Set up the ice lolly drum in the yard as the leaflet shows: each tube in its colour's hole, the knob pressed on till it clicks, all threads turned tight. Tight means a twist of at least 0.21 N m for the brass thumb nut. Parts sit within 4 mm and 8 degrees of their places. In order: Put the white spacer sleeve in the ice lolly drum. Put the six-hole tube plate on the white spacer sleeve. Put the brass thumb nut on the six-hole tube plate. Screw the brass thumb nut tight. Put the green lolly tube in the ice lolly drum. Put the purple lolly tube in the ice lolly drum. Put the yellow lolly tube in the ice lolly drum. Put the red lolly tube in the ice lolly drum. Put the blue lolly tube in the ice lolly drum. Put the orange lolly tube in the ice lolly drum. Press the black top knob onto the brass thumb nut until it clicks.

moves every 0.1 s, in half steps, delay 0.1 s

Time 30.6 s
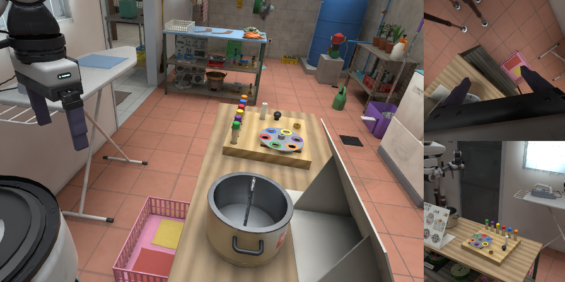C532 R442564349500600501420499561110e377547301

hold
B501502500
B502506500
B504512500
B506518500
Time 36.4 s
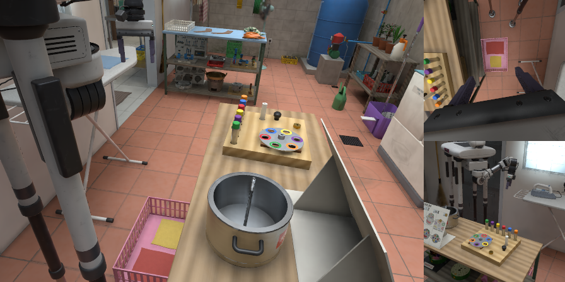C532 R445569480504599488400503494088e362528450

R573508520493464498500e549496546
R575508520493464498497e549502546
R575510520493464498500e550510548
R575510520493464498496e549526552
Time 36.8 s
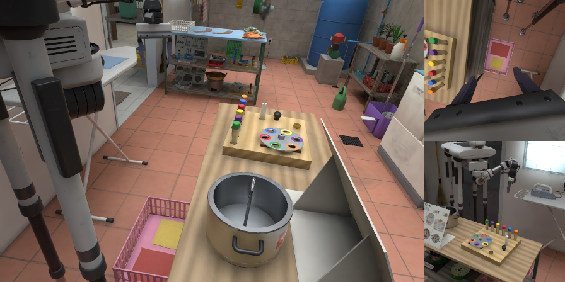C532 R460570484508598484405503469081e372527460

R573510520495464497500e548518544
R573512520495464497497e549516540
R575510522495462497500e549508533
R577512521496462495496e550504529
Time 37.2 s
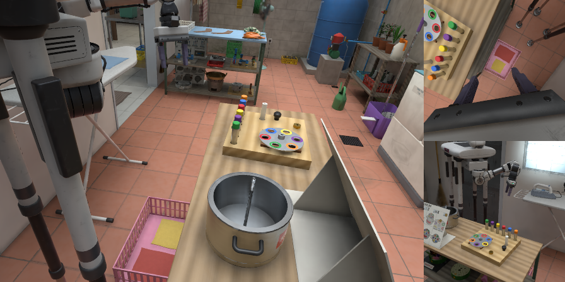C532 R475572488514597482416502445074e383531470

R577512521496464495500e549518531
R575512522496464495497e549524531
R576514523498464494500e549514525
R578514523498464494496
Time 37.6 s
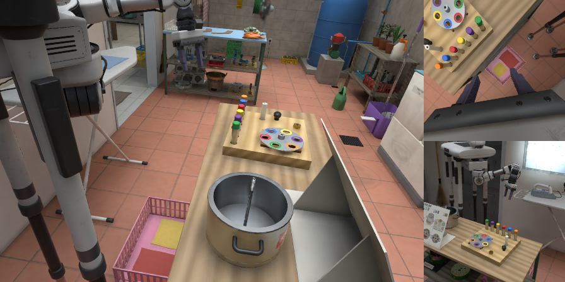C532 R491575492521596484434502425067e394534476

R578514523498464492500
R578514523500462492497
R576514525500462492500
R578514525500464492496
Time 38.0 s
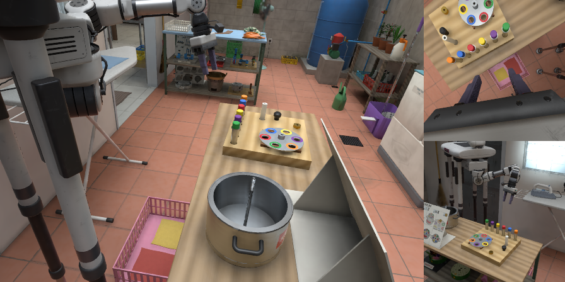C532 R508578497529595489456503410060e404534480

R576516525500464494500
R576516525502464493496
R576514525502462491500
R576514523500462492497
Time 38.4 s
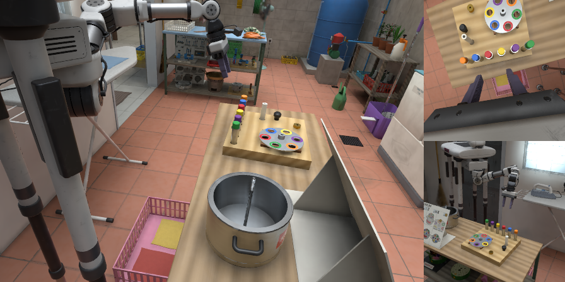C532 R524581501535593496481503402052e415533482

R574514526500464492500
R574514526502464491496
R574514526502464491500
R574514526500464494497
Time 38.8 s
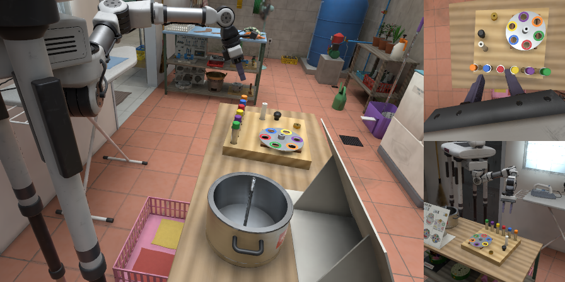C532 R540584506540591506508503400045e428533482

R572518527500462494500
R570522525502462491500
R561532524502464491500
R551542525504464493497
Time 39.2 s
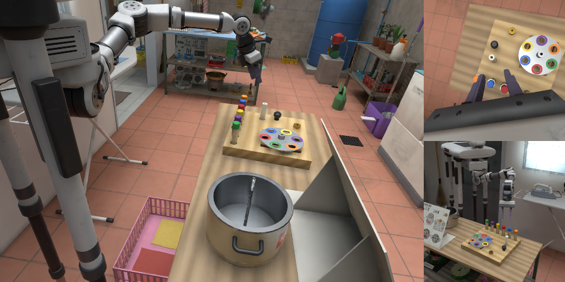C532 R555588511542589516534501406042e442534481

R541556525504464493500
R532564522505464494500
R520564517503470495500
R510550514503478497500
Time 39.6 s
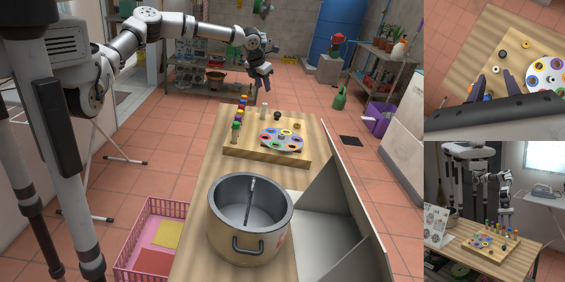C532 R564599516540587528557500418039e453537479

R502528508503488497500
R501510502
hold
hold
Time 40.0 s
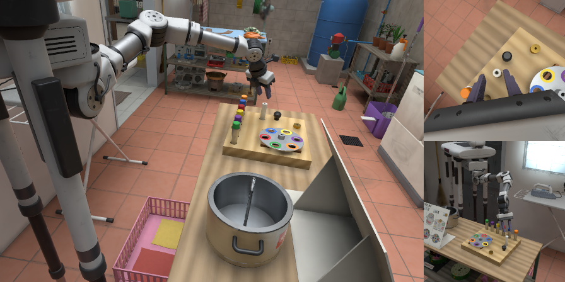C532 R566606517539586533565500424039e456539479

R505518503
R511538503
R514552504
R512554505
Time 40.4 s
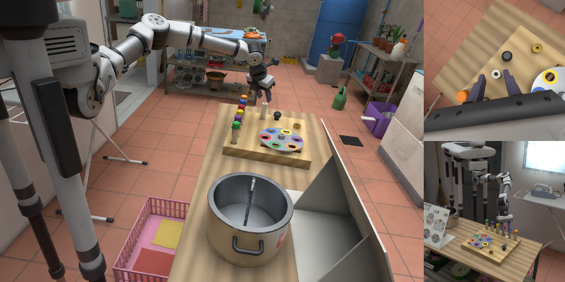C532 R567611518539586533565500424039e457542479

R507548504
R506538500500500500500
R501522502
hold
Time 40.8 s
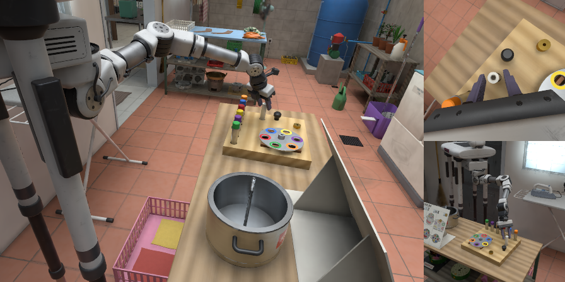C532 R569621518539586533565500424039e460547479

hold
R500500500500500500472
hold
hold
hold
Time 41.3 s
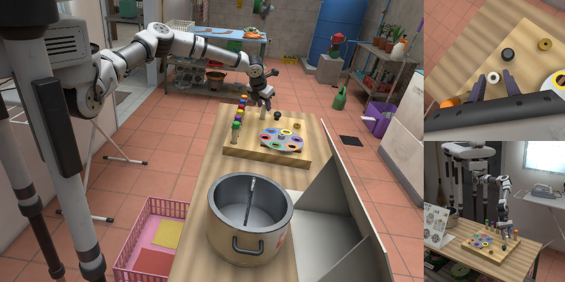C532 R569621518539586533565500424031e460548479

hold
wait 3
R500476500
R500448500
R499418498500504500500
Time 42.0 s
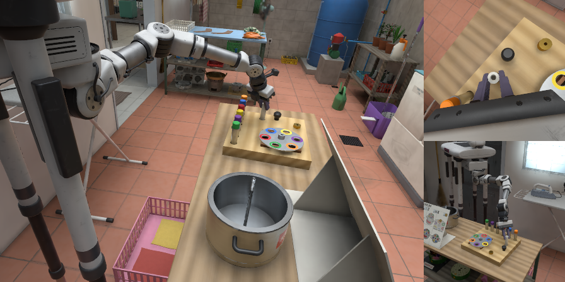C532 R569620518539586533565500424021e460547479

R501402496500508500500
R497396484500514500500
R494402466500516500500
R488422437500520500500
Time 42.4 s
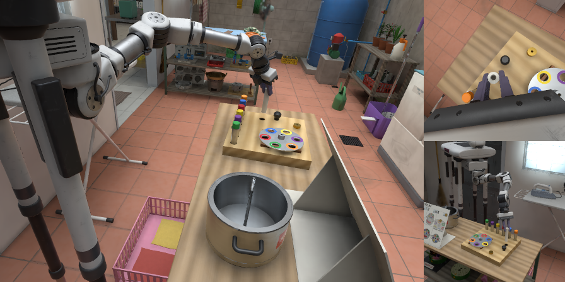C532 R569601517541586531561500421021e457539478

R482442411498520501500e455484509
R478460398498520501500e452500514
R475472395498520501500e456510515
R476478392500520500500e464506511
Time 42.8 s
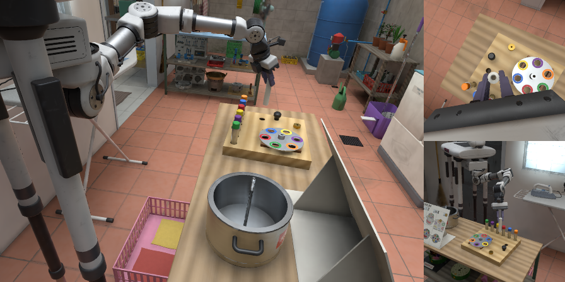C532 R565587501545586525549500413021e448534479

R476482390500518500500e471498507
R475486388499518502500e479504506
R475486388498520501500e486516508
R475488388498520501500
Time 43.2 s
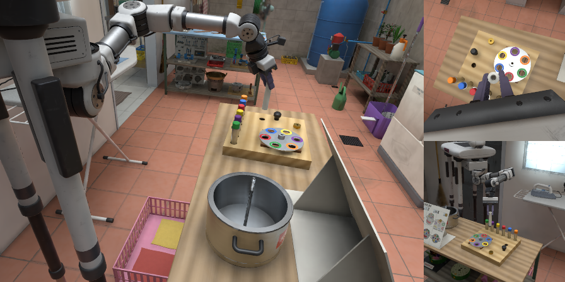C532 R559583478548586519537501407021e442534481

R475486388498518501500
R477484386498518501500
R475486388500518500500e511514503
R475486388500520500500e518518503
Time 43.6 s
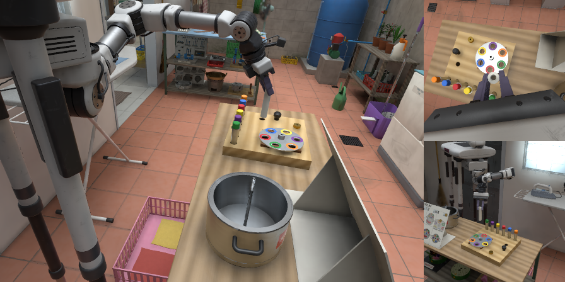C532 R553579455550586512524500403021e440533481

R475486388498520501500e520506498
R475484388498518501500
R475484388500518500500
R475486388500518500500e539498491
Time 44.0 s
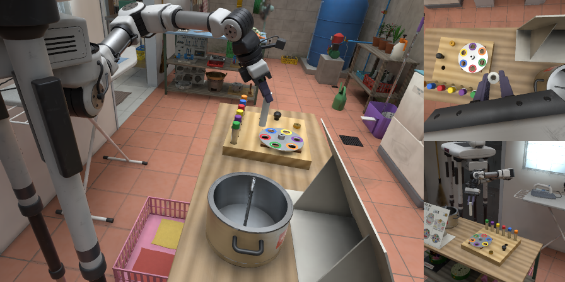C532 R548576432551586506511500401021e444534480

R473486389499518502500e552514491
R473484389498520501500e554506484
R473484389500520500500e551486476
R475484386500518500500e556480471
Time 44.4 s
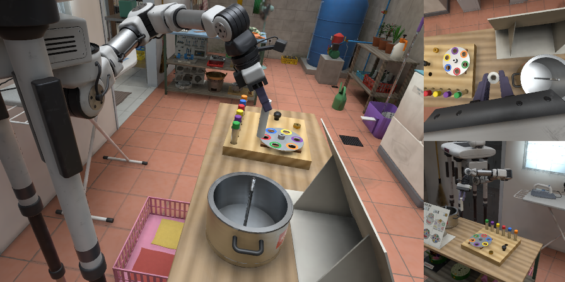C532 R542573410551586499497500400021e453534478

R473486387500518500500e573504470
R473484389500518500500e575506465
R474486391498520501500
R475490393500520500500e571494452
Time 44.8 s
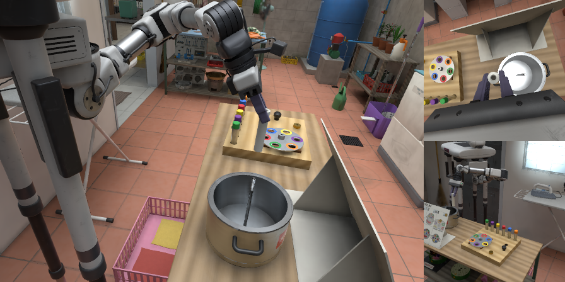C532 R536570386551586492484501401021e467532471

R477498400500518500500e578512452
R484520432500512500500e557522468
R492534465498508501500
R497526488
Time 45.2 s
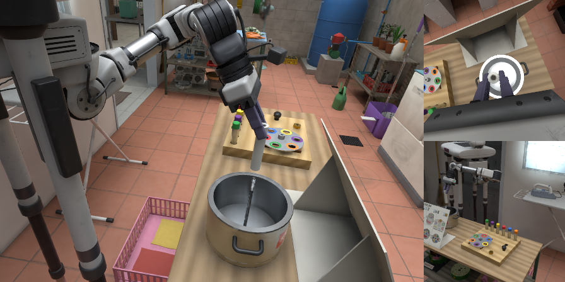C532 R531570367549586487473501404021e480533462

R499510498500502500500
hold
hold
R503508503
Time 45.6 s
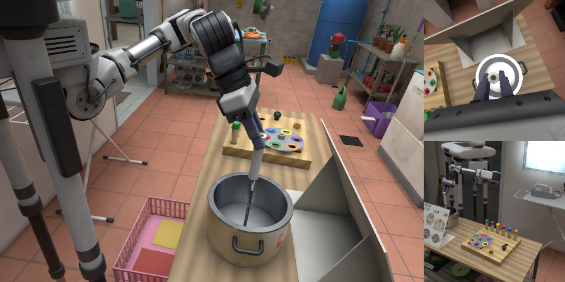C532 R531574366549586485471500404021e482535462

R506520505
R505540503
R502556501
R500568500
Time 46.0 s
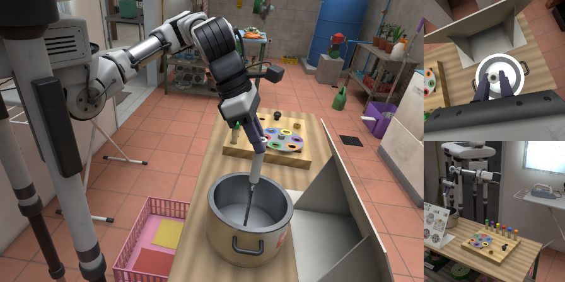C532 R532578366549586485471500404021e482537462

R500574500
R501578502
R500580500
R501580502
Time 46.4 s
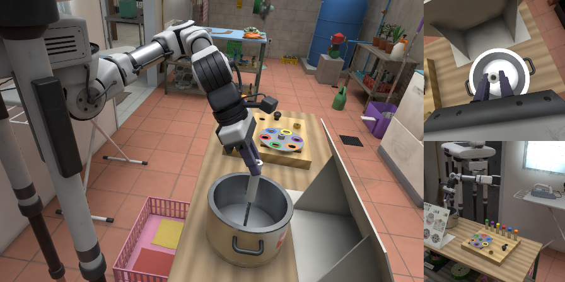C532 R531593366549586485471500404021e483543463

R502578501
R502572501
R502564501
R502550501
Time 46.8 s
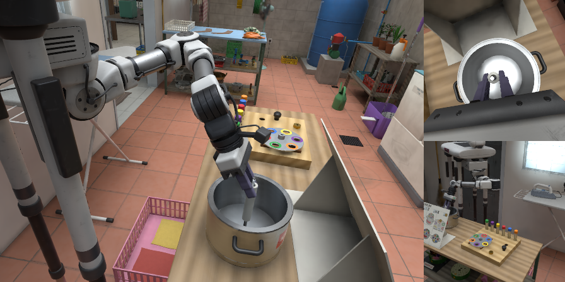C532 R531608366549586484470499404021e485550464

R502534501
R502516501
R502506501
hold
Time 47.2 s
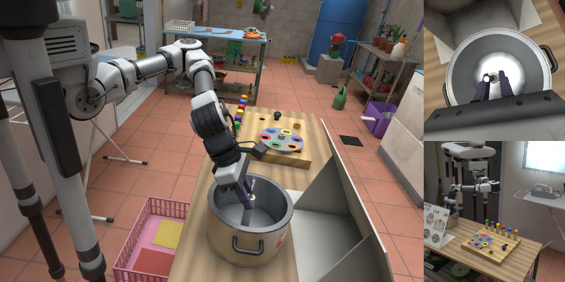C532 R531616366549586484470499405021e486555463

hold
R500500500
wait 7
R500500500500500500518
hold
hold
hold
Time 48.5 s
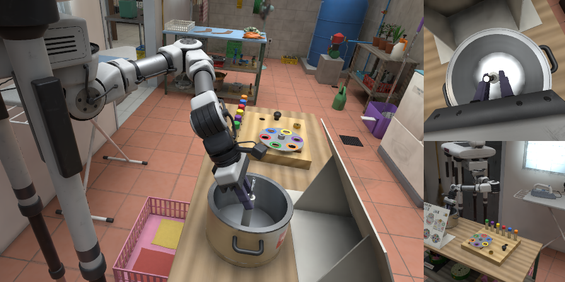C532 R531616366549586484471499404021e486555463

hold
hold
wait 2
R500478500
R498452501
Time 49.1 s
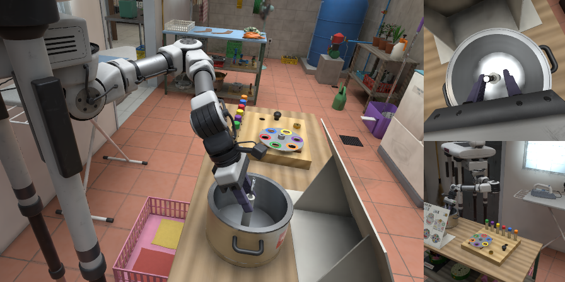C532 R531616366549586484471499404039e486555463

R496430501
R496416501
R497406503500496500500
R501410510501490502500
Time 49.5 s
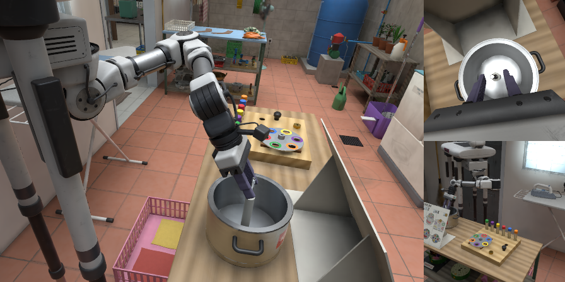C532 R530603366549586485471500404039e484548464

R516444539501480502500
R532484574501472502500
R541512596498468501500
R545522602498466501500
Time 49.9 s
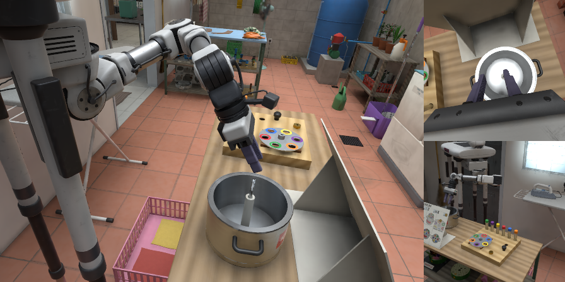C532 R534591374550586491483500401039e480541466

R545526602500468500500
R542528600501468502503
R542528600501468502500
R543526602500468500500
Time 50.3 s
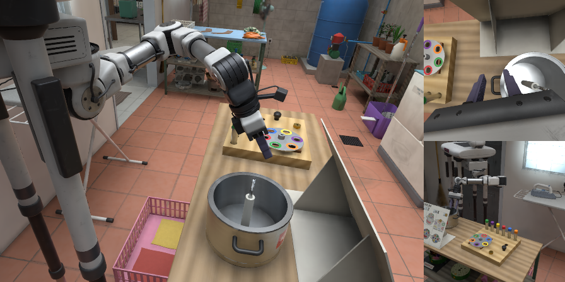C532 R543596395550587502506499400039e471545473

R543526602500468500500
R542526600501468502500
R542526600501468502500
R542526600500468500500
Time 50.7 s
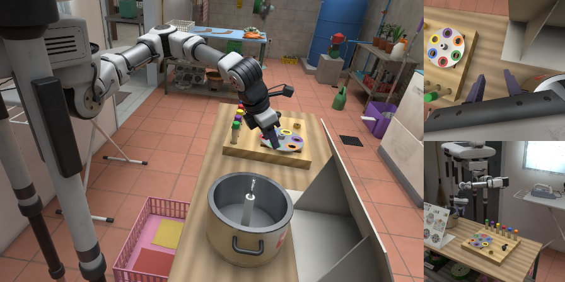C532 R552601415547587513529499404042e466548476

R540526601500468500500
R540526599500468500500
R540526599501468502500
R542526598500468500500
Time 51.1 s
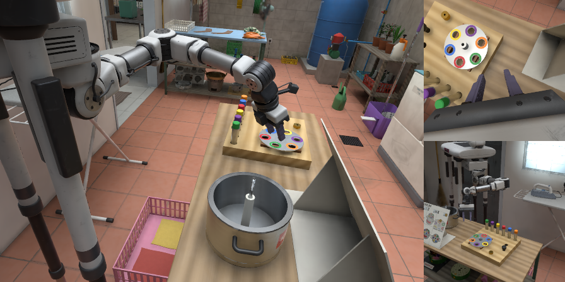C532 R561607436542588523550498414042e465551478

R542526598500468500500
R541526596500470500500
R537532591501470502500
R534538580500472500500
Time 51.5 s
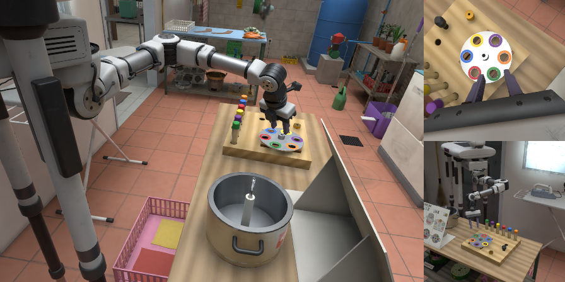C532 R570613456535588531568499427042e468555476

R525542555500480500500
R515540529502488499500
R507524508
R502510501
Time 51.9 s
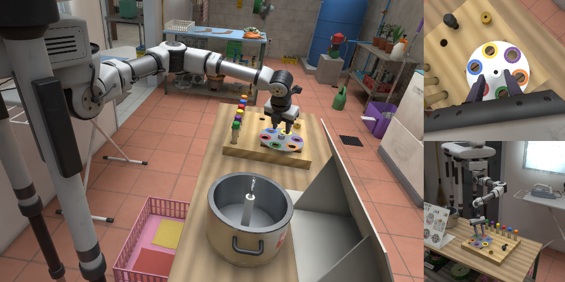C532 R576621469529589536579499438042e473560474

hold
hold
R507512502
R512522505
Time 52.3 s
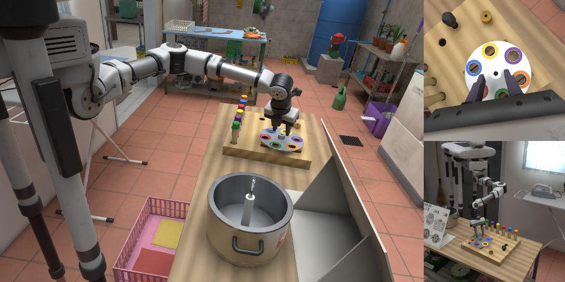C532 R576622469529588537579499439042e473561474

R510528505
R506524505
R502516501
hold
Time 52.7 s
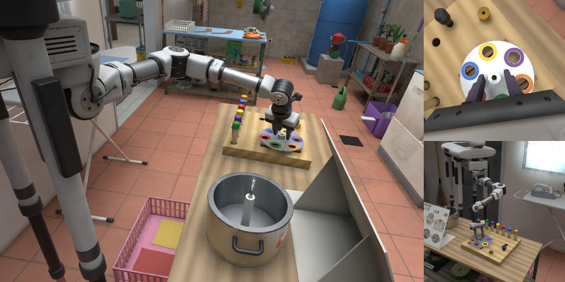C532 R578627470529588537579499439042e475563473

hold
R500500500500500500473
hold
hold
hold
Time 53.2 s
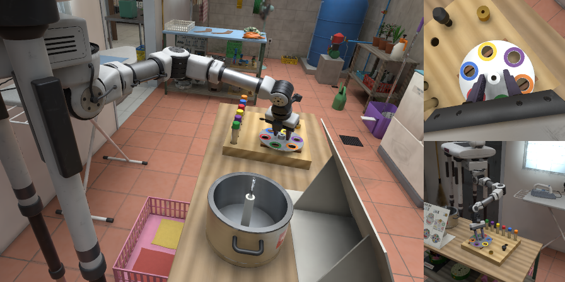C532 R578628470529588537579499439032e475564473

hold
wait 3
R500476500500504500500
R502448499500508500500
R502416499500512500500
